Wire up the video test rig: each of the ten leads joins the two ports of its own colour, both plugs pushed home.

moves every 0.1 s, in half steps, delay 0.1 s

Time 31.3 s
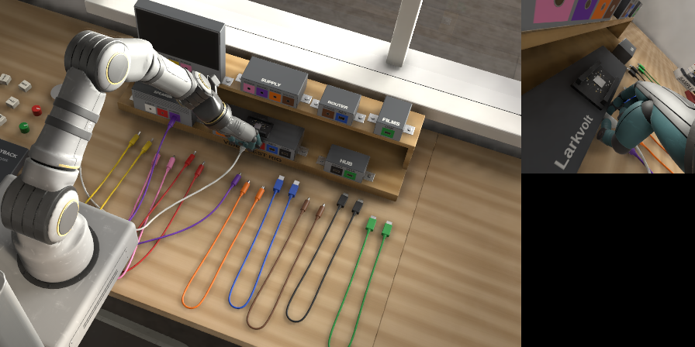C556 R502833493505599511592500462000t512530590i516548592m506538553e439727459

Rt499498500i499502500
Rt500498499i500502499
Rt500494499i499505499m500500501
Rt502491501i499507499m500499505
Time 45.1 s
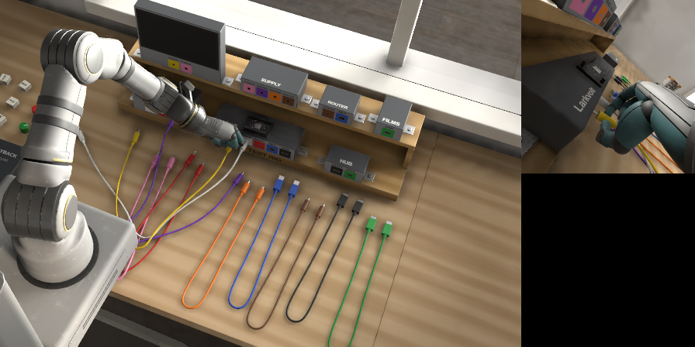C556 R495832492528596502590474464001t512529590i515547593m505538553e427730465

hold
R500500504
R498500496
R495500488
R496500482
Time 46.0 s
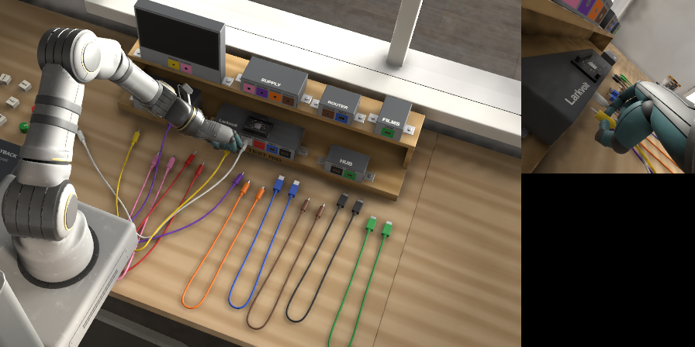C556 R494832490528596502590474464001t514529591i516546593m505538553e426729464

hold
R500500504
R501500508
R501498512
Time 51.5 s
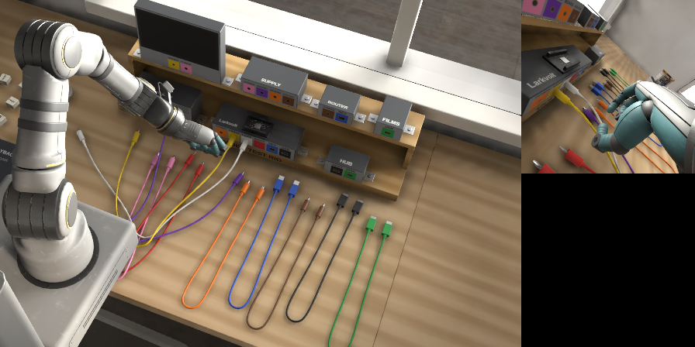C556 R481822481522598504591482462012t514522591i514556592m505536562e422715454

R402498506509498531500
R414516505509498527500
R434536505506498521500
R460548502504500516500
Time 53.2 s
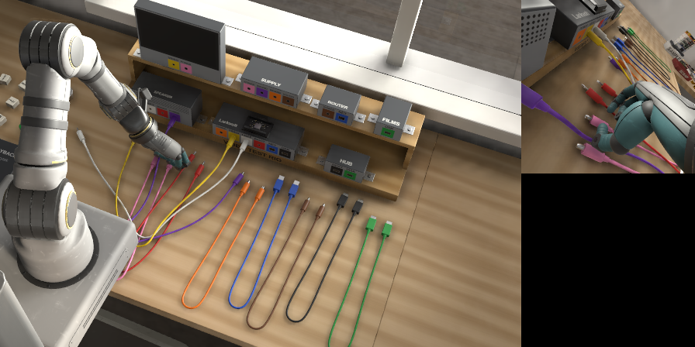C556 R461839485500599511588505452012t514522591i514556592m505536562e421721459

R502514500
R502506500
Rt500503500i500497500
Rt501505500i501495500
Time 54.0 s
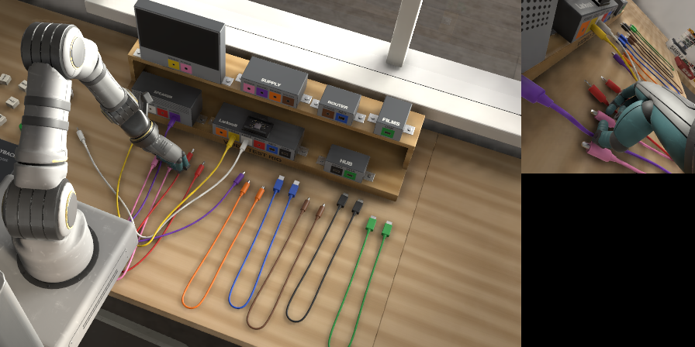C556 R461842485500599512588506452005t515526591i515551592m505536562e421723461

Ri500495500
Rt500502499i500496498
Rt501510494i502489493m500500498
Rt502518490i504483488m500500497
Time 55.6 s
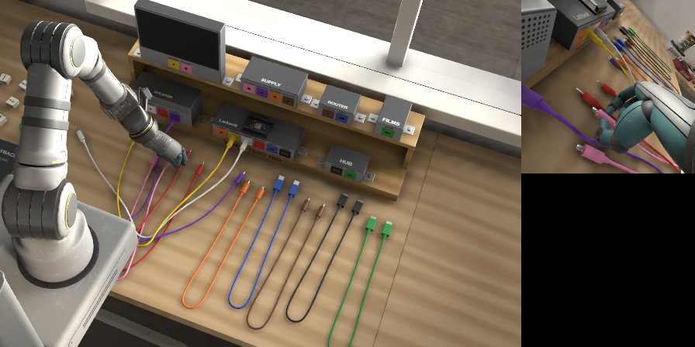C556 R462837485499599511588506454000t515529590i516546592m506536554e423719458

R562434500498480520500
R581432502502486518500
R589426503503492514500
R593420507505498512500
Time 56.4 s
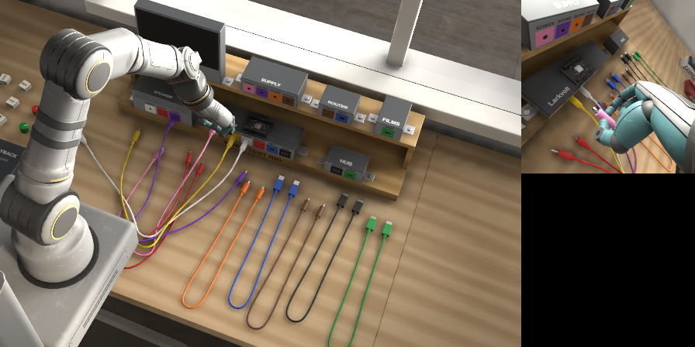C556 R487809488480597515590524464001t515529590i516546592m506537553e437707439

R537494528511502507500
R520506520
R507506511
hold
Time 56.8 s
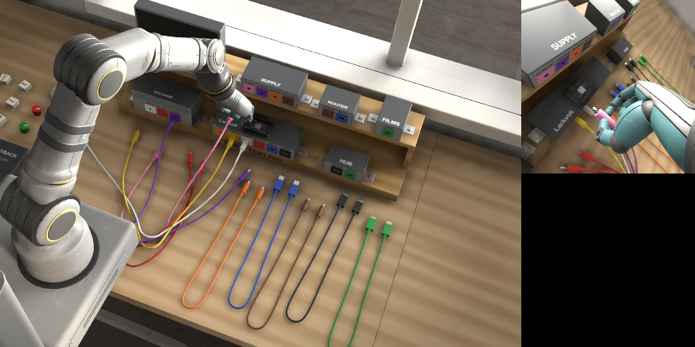C556 R495806493476594523588531465001t515529590i516546592m506537553e441709439

hold
hold
hold
hold
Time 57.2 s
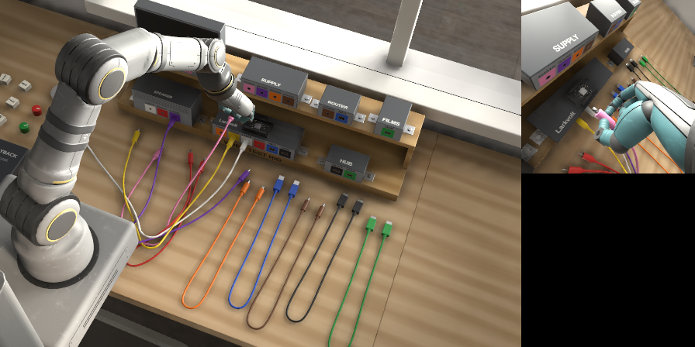C556 R495806493476594523588531465001t515529590i516546592m506537553e441709439

R505506514498500500500
R513514529
R519522544496498502500
R521522550496498502500
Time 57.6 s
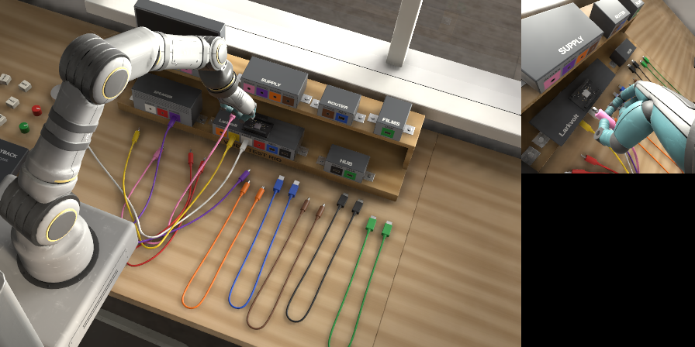C556 R496807496476595522588531465001t515529590i516546592m506537553e442711440

R519516552
R519508548
R516504541500500500500
R513502529
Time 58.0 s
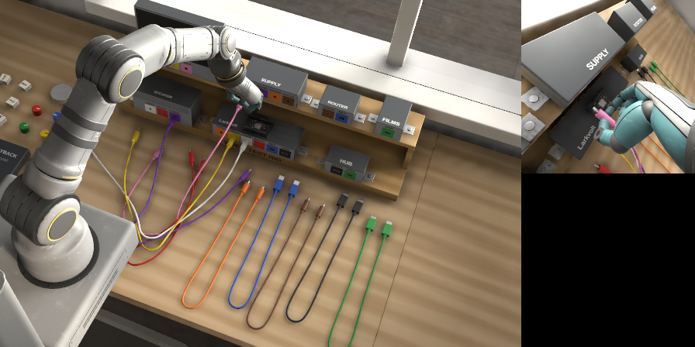C556 R500810506474595520588531465001t515529590i516546592m506537553e447720448

R508500517
hold
hold
hold
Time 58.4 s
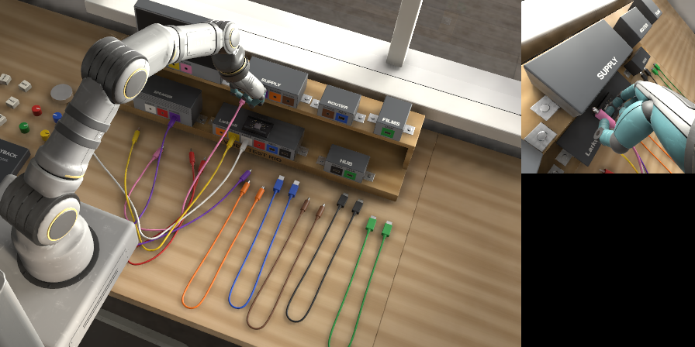C556 R501810508474595520588531465001t515529590i516546592m506537553e448721449

hold
R501498506
R503498510
R503500512
R505500512
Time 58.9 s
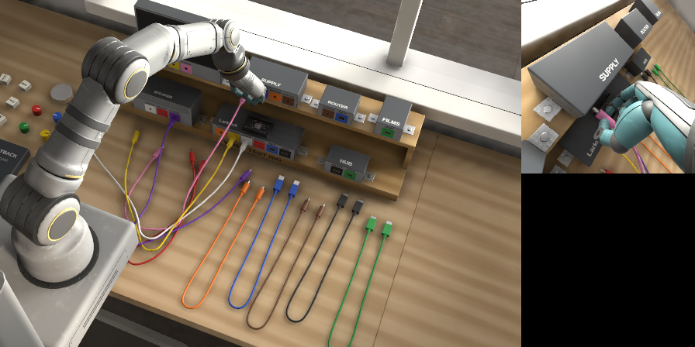C556 R501810509475595520588531465001t515529590i516546592m506537553e448722450

R503500512
R503498512
hold
hold
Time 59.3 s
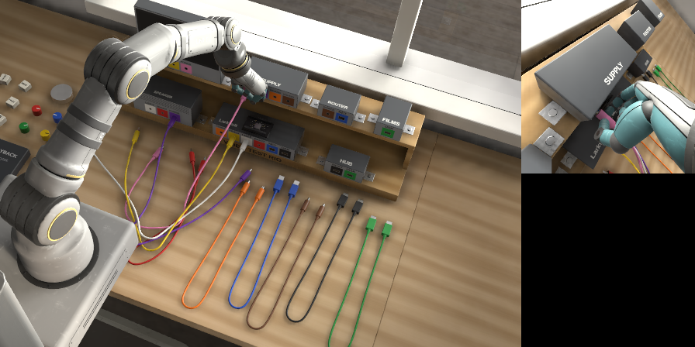C556 R502810511474595520588531465000t515529590i516546592m506537553e448724451

hold
R501500508
R501500512
hold
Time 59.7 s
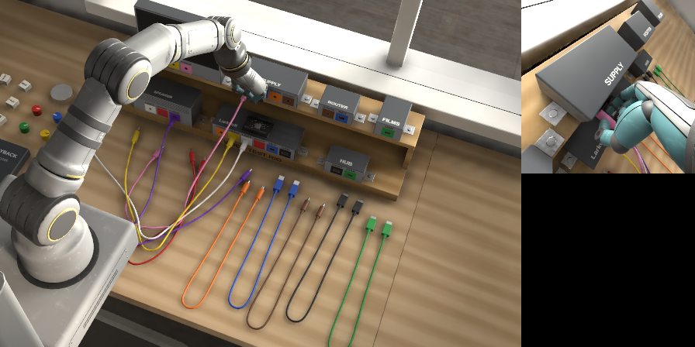C556 R502810511474595520588531465000t514529590i516547592m506537553e448724451

hold
hold
R499498510t504522486i505478482
R497498514t504524483i506476479
R496498520
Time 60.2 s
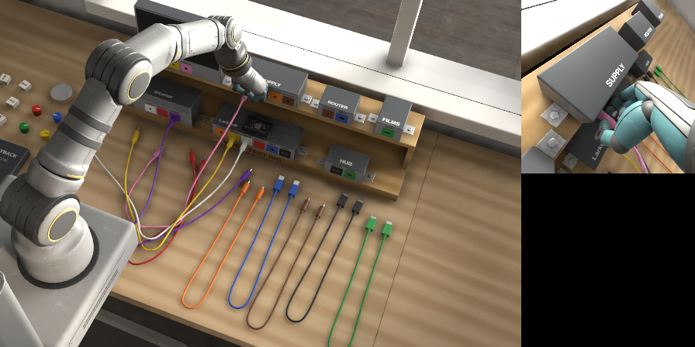C556 R502810511474595520588531464000t514529590i516547592m506537553e449725452

R497496526
R497496530t505524483
R495498533
R495498529
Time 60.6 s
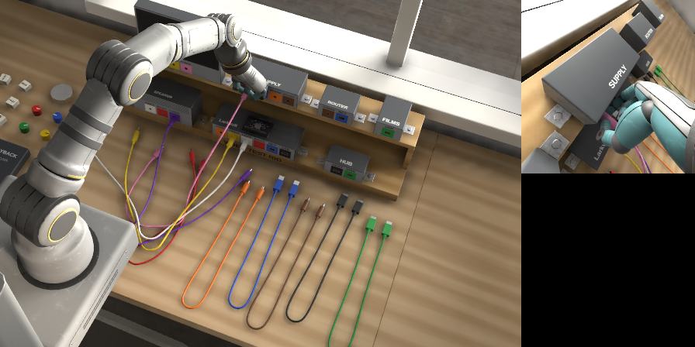C556 R502810513475595520588531464000t513530590i515547593m506537553e449727453

hold
hold
hold
R496498517t507525480i507473475
R497498510500498500500t508527477i508472472
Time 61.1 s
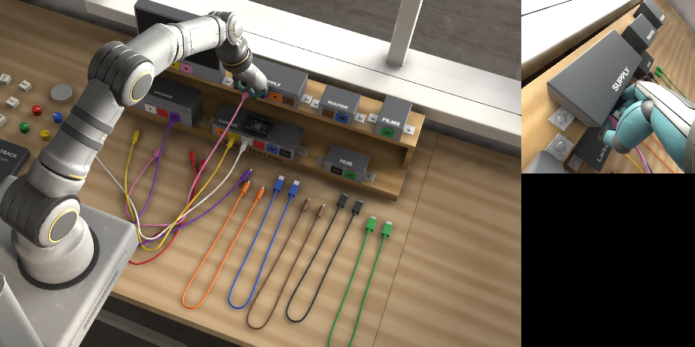C556 R502810514475595520588531464000t511531590i515548593m506537553e449727453

R498498504500500500500
R500498500t506522484i506476481
R502498500t502508496i502490495
Rt499499500i500499500
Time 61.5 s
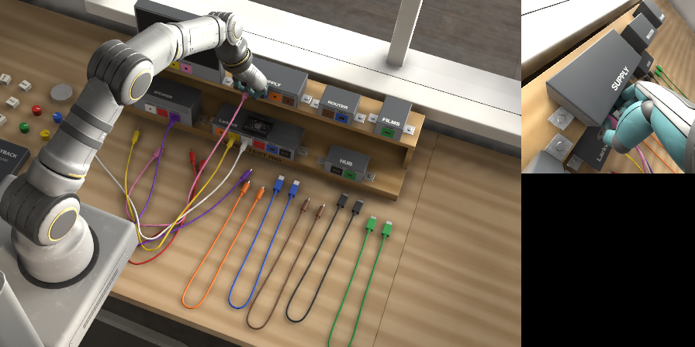C556 R502810514475595520588531463000t512531590i515548593m506537553e449726453

R500500502t499499500i500501500
Rt500498500i500501500
Rt500498499i500501499
Rt501494500i500505499m500500501
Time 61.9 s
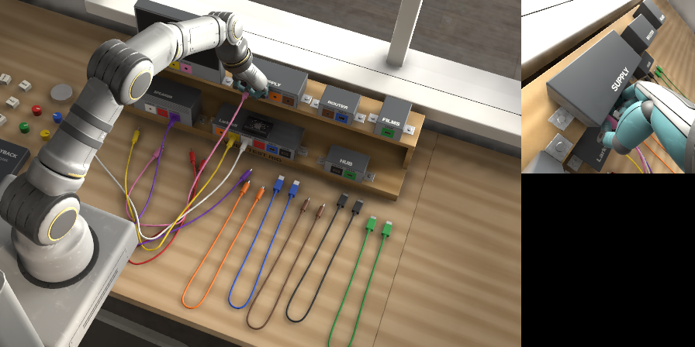C556 R502810514475595520588531464003t511529590i515550593m506537553e449726453

Rt502491501i499508498m500499505
Rt502494501m500499507
Rt502498500i499503499m500499506
R500496496m500500505
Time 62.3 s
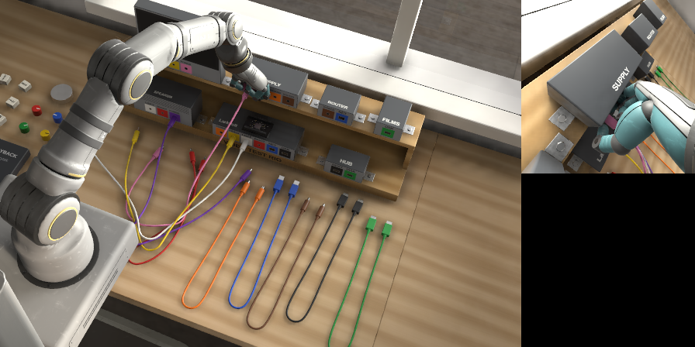C556 R502810514475595520588531464013t513521591i514557591m506536558e449726453

R497486488t501501500i500499500
R492474479
R486464463e491458467
R481458452
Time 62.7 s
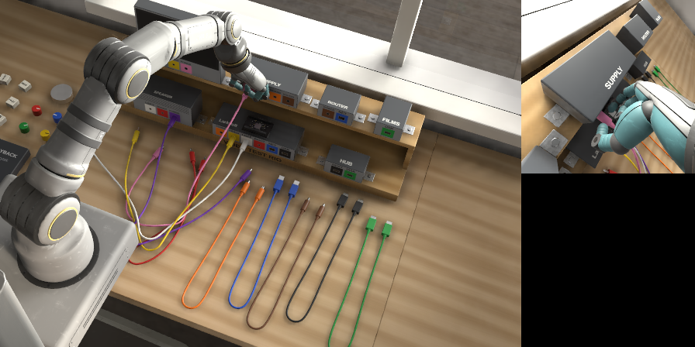C556 R502808511475595520588531464012t514522590i514557591m506536562e448724451

R478458444m500500501
R478462442
R481470448
R486478459
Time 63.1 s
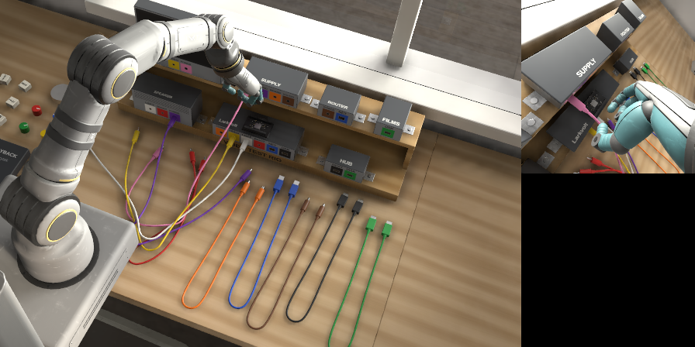C556 R498801501475595520588531464011t514522591i514557591m506536562e444714443

R492486477
R497494490
hold
hold
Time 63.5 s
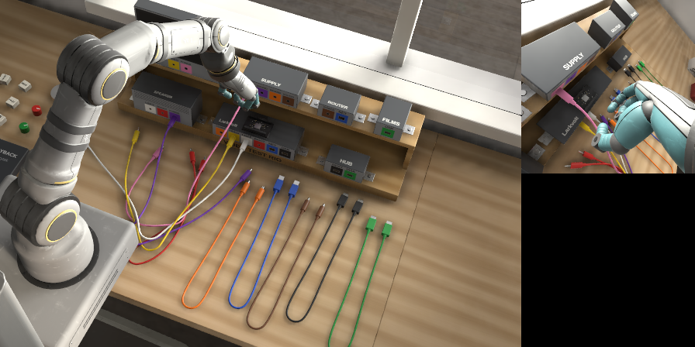C556 R496798497475595520588531464011t514522591i514557591m506536563e442710439

R505516491498504498500
R508536481497508494500
R515560464495512488500
R517574446494516484500
R519580428492518481500
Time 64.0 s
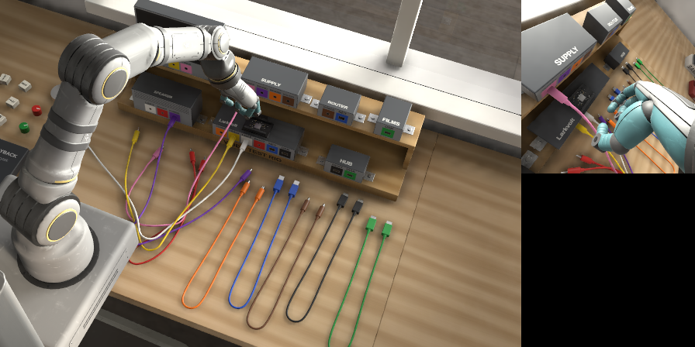C556 R498804494478596519587528460011t514522591i514557591m506536563e442711441

R518578416492520479500
R513584424492516481500
R510586441492512485500
R507578465495508490500
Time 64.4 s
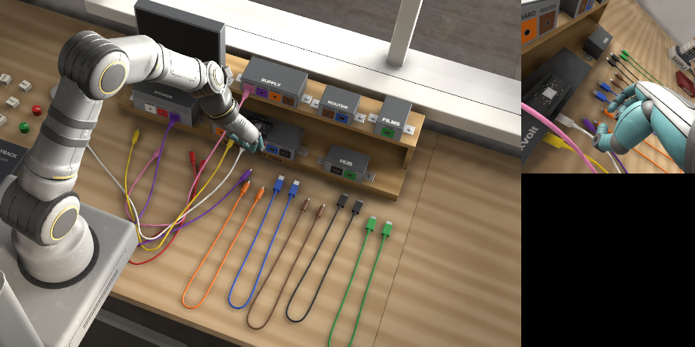C556 R501819481492598516585515449011t514522591i514557591m506536563e441714445

R504560483
R501536494
hold
hold
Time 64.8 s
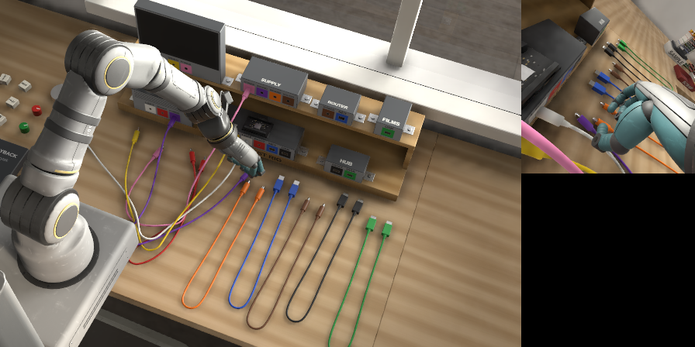C556 R502831476497599514583511446012t514522591i514557591m506536563e441720452

hold
R503514508
R506530516500498500500e514526515
R506546516e516536522
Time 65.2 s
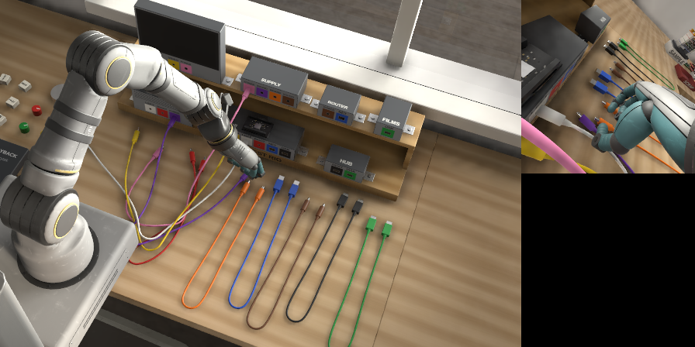C556 R502832476497599515583511446011t514522591i514557591m506536563e442721452

R505548510e514536523
R502542504t501500500
R502534502
R500520502
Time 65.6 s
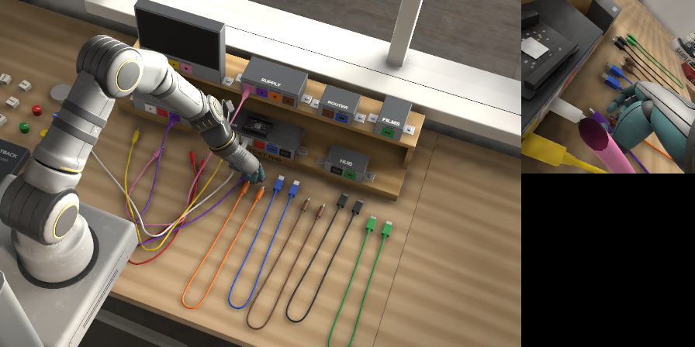C556 R503840478497599515584511446012t514522590i514557591m506536563e444727456

R500512500
hold
hold
hold
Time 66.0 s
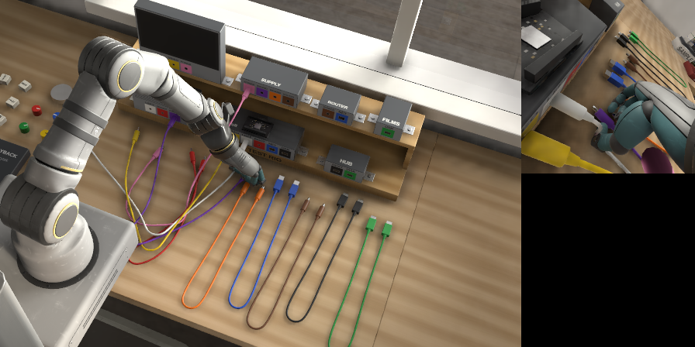C556 R503842478497599515584511446012t515522590i514557591m506536563e445729457

Rt500505500i501495500
hold
hold
Ri500495500
hold
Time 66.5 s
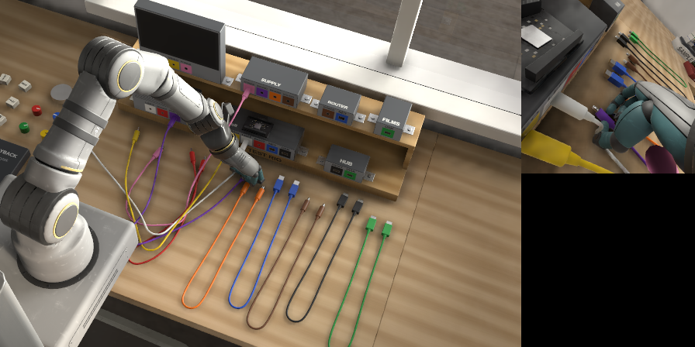C556 R503842478497599515584511446005t514526590i515552591m506536563e444729457

Rt500502500i500495500
Rt500502500i500495500
Rt500499500i500499500
Rt501506497i501493496m500500499
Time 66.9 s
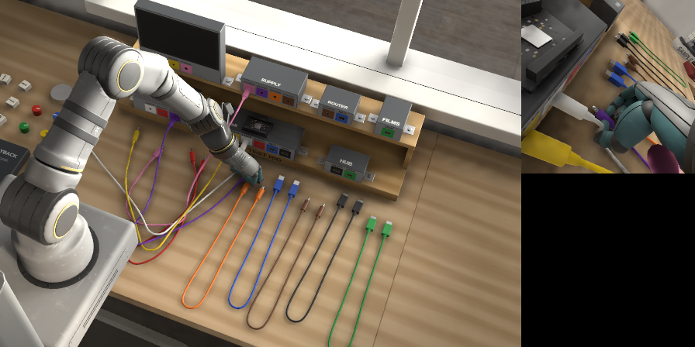C556 R503842478497599515584511446002t514527590i515548592m506536563e444729457

Rt502515492i503486491m500500497
Rt503520489i504482488
Ri504483488m500500497
Ri504483487m500500497
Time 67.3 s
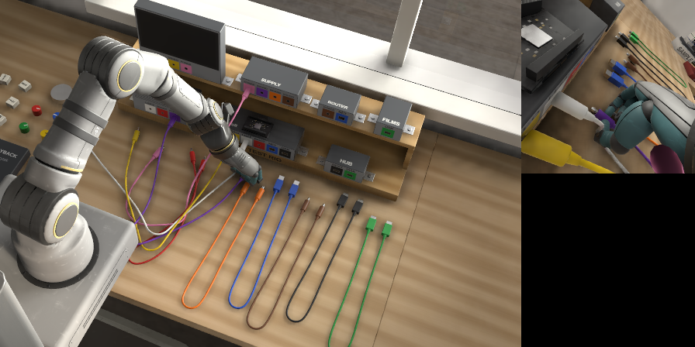C556 R503842478497599515584511446001t514528590i516546591m506536560e444729457

R502504500t503520489i504482487
Rm500500497
hold
hold
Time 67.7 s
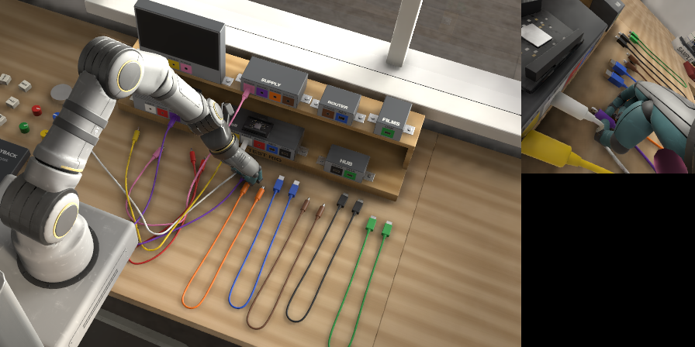C556 R503842478497599515584511446000t514528590i516546592m506536557e444729457

R500486502t503520488m500500498
R500464502
R502440502500498502500
R502426504500498504500i504481486m500501498
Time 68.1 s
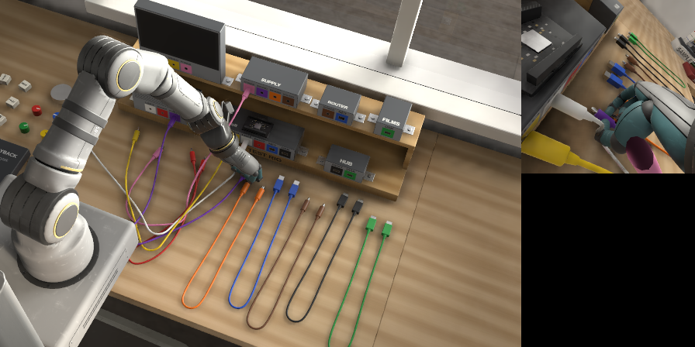C556 R503840478497599515584511446000t514529590i516546592m506536555e444727457

R503424512501494508500
R502426520503490512500
R499418528505486514500
R497408534508484515500
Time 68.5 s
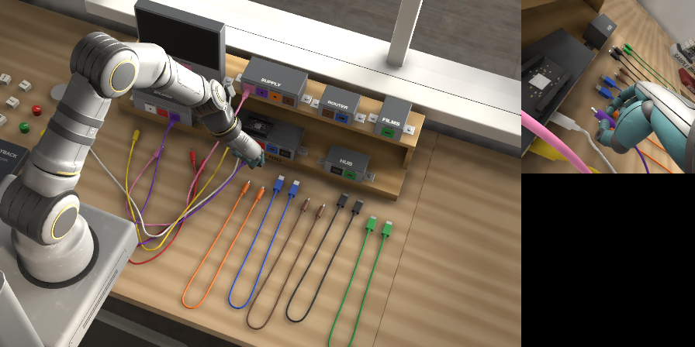C556 R503827480492599515585514449001t514529590i516546592m506537553e444718449

R496406537510482515500
R497416534514482515500
R501440530513486513500
R505466526513490509500
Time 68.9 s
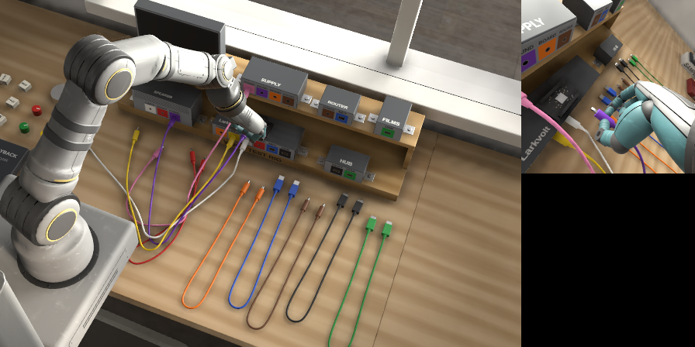C556 R502811486482596520588525460001t514529590i516546592m506537553e444711440

R504486518507494505500
hold
hold
hold
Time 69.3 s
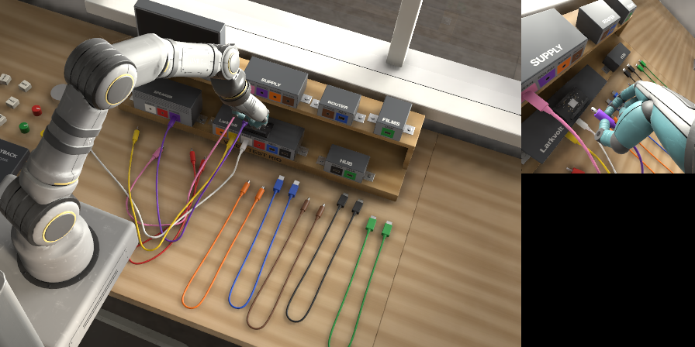C556 R502806490477594524589530466001t514529590i516546592m506537553e445710437

hold
hold
R500502500
hold
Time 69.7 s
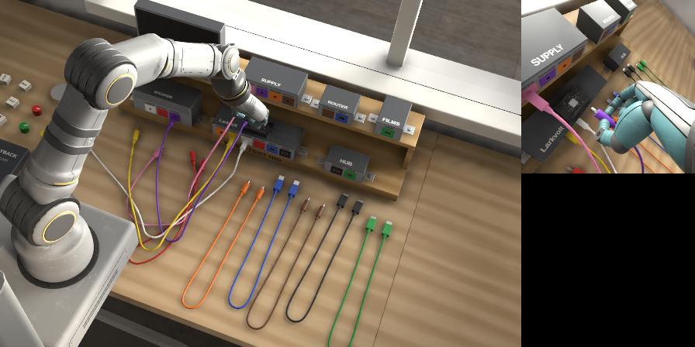C556 R502806490477594524589531466001t514529590i516546593m506537553e445710437

R500502500
hold
hold
R500500500
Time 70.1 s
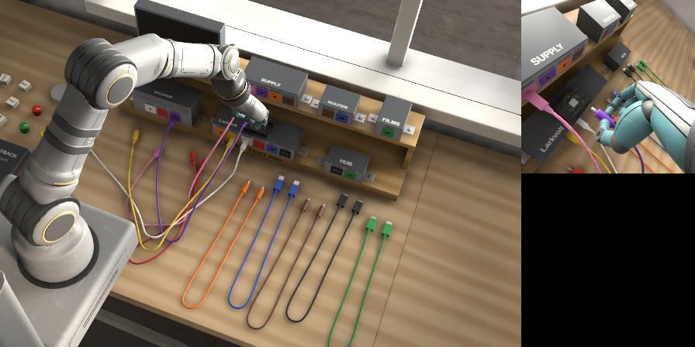C556 R502806490477594524589531465001t514529591i516546593m506537553e445710438

hold
hold
hold
hold
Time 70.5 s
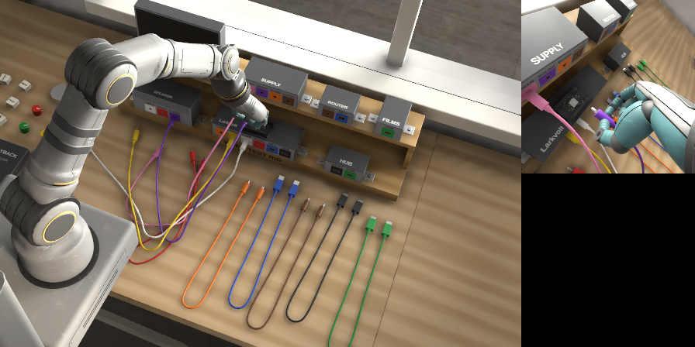C556 R502806490477594524589531465001t514529591i516546593m506537553e445710438

hold
hold
hold
hold
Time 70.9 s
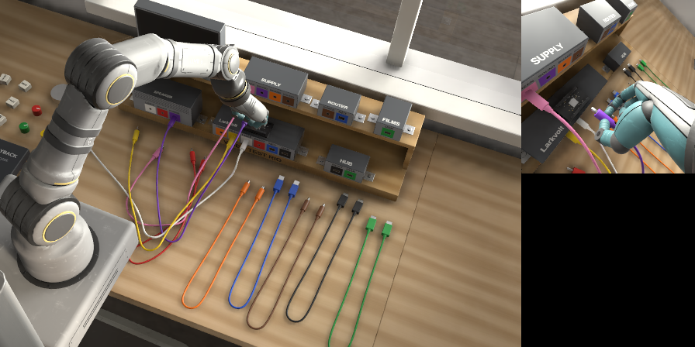C556 R502806490477594524589531465001t514529591i516546593m506537553e445710438

hold
hold
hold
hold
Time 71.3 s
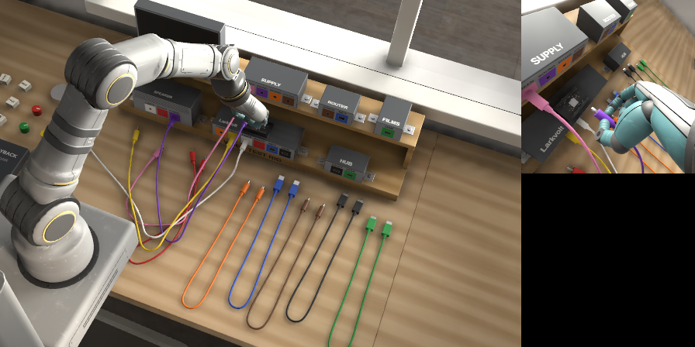C556 R502806490477594524589531465001t514529591i516546593m506537553e445710438

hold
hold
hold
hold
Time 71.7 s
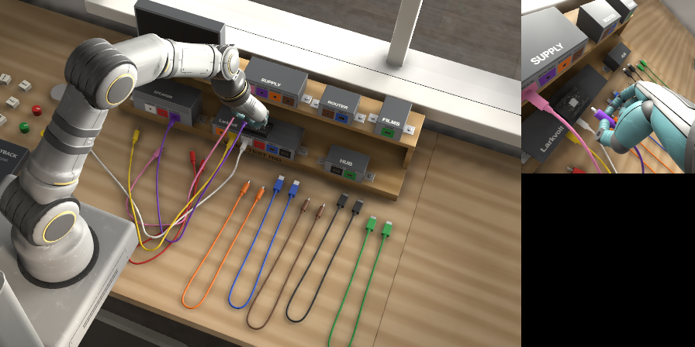C556 R502806490477594524589531465001t514529591i516546593m506537553e445710438

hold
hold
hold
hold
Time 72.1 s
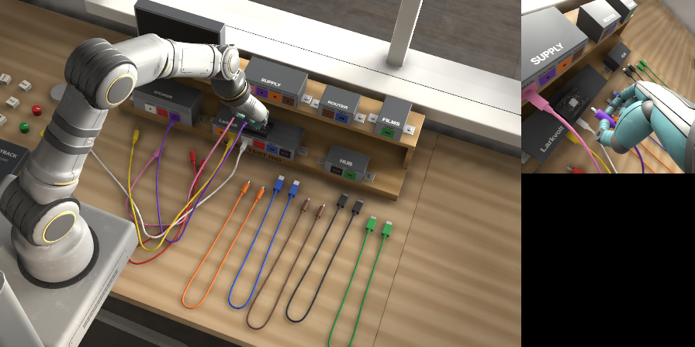C556 R502806490477594524589531465001t514529591i516546593m506537553e445710438

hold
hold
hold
R505506514
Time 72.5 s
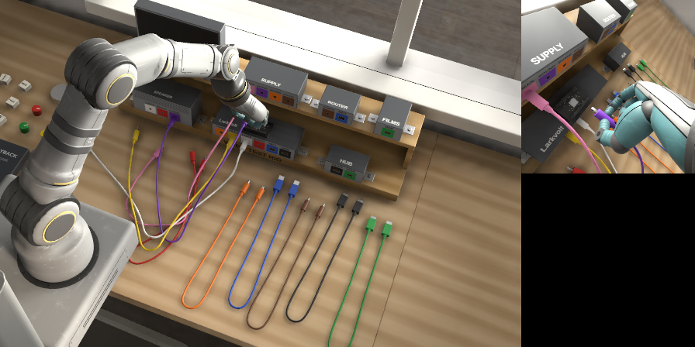C556 R502806490477594524589531465001t514529591i516546593m506537553e445710438

R511514529498500496500
R516520543495502494500
R519520548493502495500e520540536
R521516550
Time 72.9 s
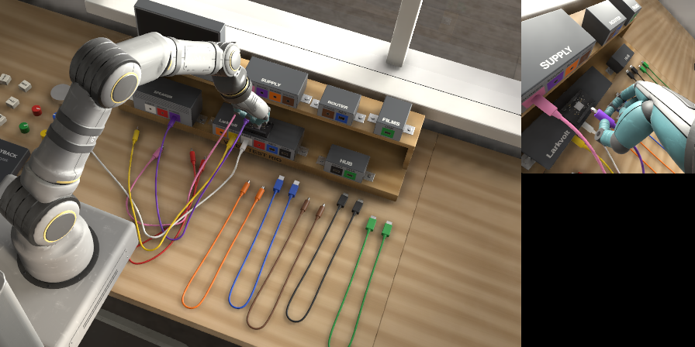C556 R504809495479595522589528464001t514529591i516546593m506537553e447715443

R521510548498500496500
R516504541
R511500529
R508498517
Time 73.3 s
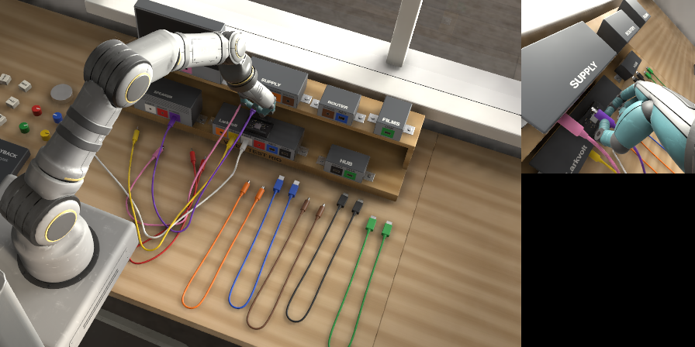C556 R507811503480596520590526464001t514529591i516546593m506537553e450721447

hold
hold
hold
hold
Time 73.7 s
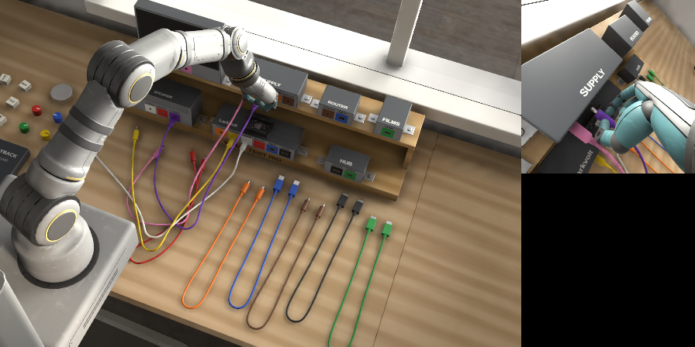C556 R508811505481596520590526464001t514529591i516546593m506537553e450722448

hold
hold
R502498500
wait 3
R500498504
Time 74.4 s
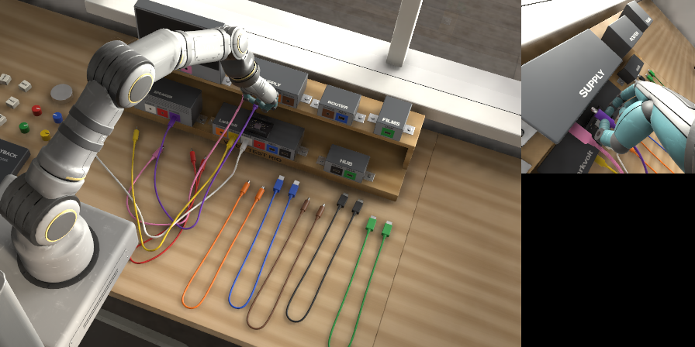C556 R508811505481596520590526464001t514529591i516546593m506537553e450722448

R503498508
R503498512
R503498512
R503500512
